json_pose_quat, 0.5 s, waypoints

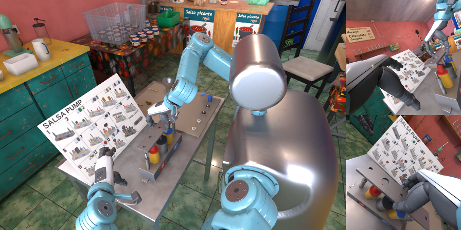R 436 -22 177, -1 -3 -100, 99 -10 -1, 42, tips 16 17 125, 21 74 125, 4 74 126. L 488 194 175, 15 -62 -77, -64 53 -56, 96, tips 15 12 123, 21 -106 124, 4 -106 125. Base. Camera 153 509 730, 30 -71 -63, -93 -36 -3
{"right": {"position": [0.436, -0.022, 0.177], "rotation": [0.006, 0.742, 0.670, -0.014], "gripper": 0.042, "thumb": [0.016, 0.017, 0.125], "index": [0.021, 0.074, 0.125], "middle": [0.004, 0.074, 0.126]}, "left": {"position": [0.488, 0.194, 0.175], "rotation": [0.048, 0.348, -0.873, 0.338], "gripper": 0.096, "thumb": [0.015, 0.012, 0.123], "index": [0.021, -0.106, 0.124], "middle": [0.004, -0.106, 0.125]}, "base": [0.000, 0.000, 0.000]}

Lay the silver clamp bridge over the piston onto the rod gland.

{"right": {"position": [0.436, -0.023, 0.167], "gripper": 0.027, "thumb": [0.018, 0.051, 0.115], "index": [0.020, 0.054, 0.120], "middle": [0.005, 0.062, 0.122]}, "left": {"position": [0.488, 0.193, 0.176]}}
